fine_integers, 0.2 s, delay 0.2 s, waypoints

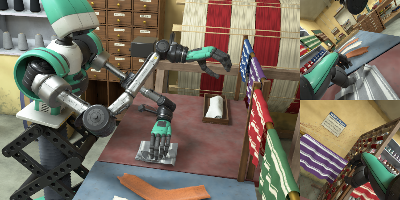R 702 -122 1173, 71 0 -70, 70 -1 71, 32, tips 15 24 124, 21 70 125, 4 70 125, -13 71 122, -27 73 110. L 486 -187 838, -1 -39 -92, -1 92 -39, 36, tips 15 -21 124, 21 -73 126, 4 -73 125, -13 -74 122, -27 -76 109. Base. Camera 641 -1246 1513, -15 91 -39, 98 18 3
70249,-12199,117275,17646,17515,7386,3189,1474,2352,12424,2109,7033,12537,389,7048,12510,-1274,7094,12158,-2731,7282,10957,48647,-18657,83765,70,-30727,6182,3641,1500,-2125,12446,2104,-7266,12563,384,-7266,12540,-1262,-7386,12182,-2741,-7572,10937,0,0,0

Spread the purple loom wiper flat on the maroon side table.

70297,-12203,117276,17645,17515,7389,3183,1489,2340,12427,2106,7039,12535,392,7054,12507,-1269,7028,12173,-2726,7300,10957,48696,-20991,83777,90,-30690,6326,3711,1513,-2067,12449,2101,-7306,12561,388,-7301,12536,-1259,-7425,12178,-2734,-7616,10934,25,2,1
